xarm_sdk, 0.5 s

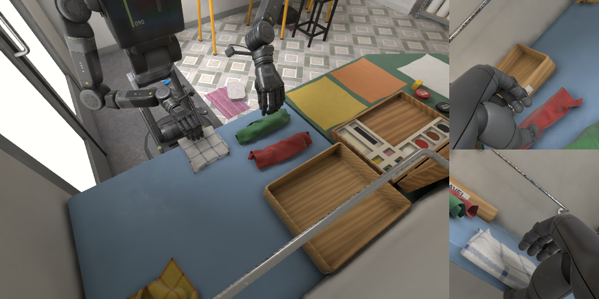R 483 -36 19, 76 6 -64, 64 5 77, 54, tips 15 9 125, 21 78 126, 4 78 125, -13 77 122, -27 79 109. L 603 166 152, 26 -9 -96, -91 33 -27, 24, tips 15 -27 124, 21 -67 125, 4 -66 125, -12 -67 122, -27 -69 109. Base. Camera 985 -205 663, -50 28 -82, 52 85 -2
right.set_servo_cartesian([483.1, -35.6, 18.7, 130.1, -0.1, 94.2])
right.set_gripper_position(478)
right.move_thumb(15.0, 8.7, 124.6)
right.move_index(21.0, 77.7, 125.6)
right.move_middle(3.9, 77.7, 125.3)
right.move_ring(-12.5, 76.7, 121.9)
right.move_little(-27.2, 78.8, 109.3)
left.set_servo_cartesian([602.8, 166.4, 152.0, -164.1, 0.0, -109.8])
left.set_gripper_position(216)
left.move_thumb(15.1, -27.1, 124.2)
left.move_index(21.1, -66.6, 125.4)
left.move_middle(4.1, -66.5, 125.1)
left.move_ring(-12.2, -66.8, 121.6)
left.move_little(-27.5, -68.7, 108.8)
base.move(0.0, 0.0, 0.0)

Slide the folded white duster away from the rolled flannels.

right.set_servo_cartesian([479.5, -35.8, 18.6, 130.1, -0.1, 94.2])
right.set_gripper_position(282)
right.move_thumb(15.1, 21.5, 124.6)
right.move_index(21.0, 68.3, 125.6)
right.move_middle(4.0, 69.6, 125.3)
right.move_ring(-12.5, 69.8, 121.9)
right.move_little(-27.2, 72.9, 109.3)
left.set_servo_cartesian([602.6, 166.4, 152.1, -164.1, 0.0, -109.8])
left.move_thumb(15.1, -27.3, 124.2)
left.move_index(21.1, -67.3, 125.0)
left.move_middle(4.1, -66.2, 125.1)
left.move_ring(-12.2, -67.3, 121.7)
left.move_little(-27.4, -68.8, 108.8)
base.move(-0.1, 0.0, 0.0)
